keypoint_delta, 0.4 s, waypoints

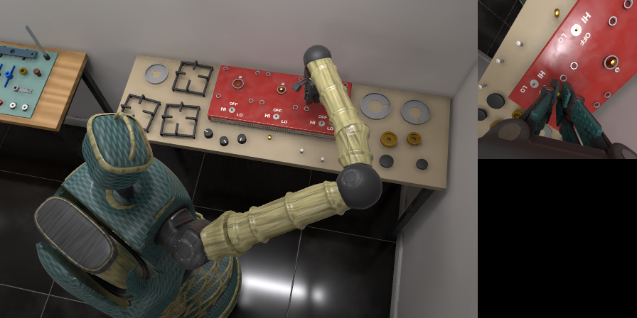R 148 1515 906, -1 100 -1, -18 1 98, 8. Base. Camera 2482, -7 91 41, 100 8 0

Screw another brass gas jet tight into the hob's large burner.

R539520539516500516488500488 B500500500
